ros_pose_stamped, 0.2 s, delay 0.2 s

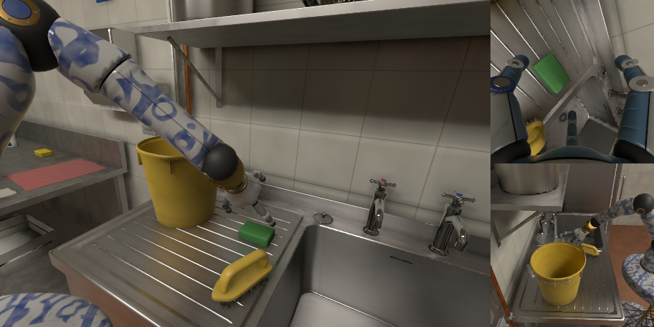R 544 304 1034, 49 52 -70, 87 -34 36, 138, tips 0 -78 147, 67 38 147, -67 38 146. Camera 344 -239 1356, 28 90 -33, 96 -29 3
pose: {position: {x: 0.5437, y: 0.3040, z: 1.0337}, orientation: {x: -0.724, y: -0.571, z: -0.383, w: 0.056}}
gripper: {position: 0.1384}
thumb: {thumb_x: 0.0000, thumb_y: -0.0777, thumb_z: 0.1466}
index: {index_x: 0.0667, index_y: 0.0384, index_z: 0.1465}
middle: {middle_x: -0.0668, middle_y: 0.0384, middle_z: 0.1465}

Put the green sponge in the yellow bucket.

pose: {position: {x: 0.5467, y: 0.3079, z: 1.0245}, orientation: {x: -0.721, y: -0.574, z: -0.385, w: 0.054}}
gripper: {position: 0.1387}
thumb: {thumb_x: 0.0000, thumb_y: -0.0779, thumb_z: 0.1465}
index: {index_x: 0.0669, index_y: 0.0385, index_z: 0.1464}
middle: {middle_x: -0.0670, middle_y: 0.0384, middle_z: 0.1464}
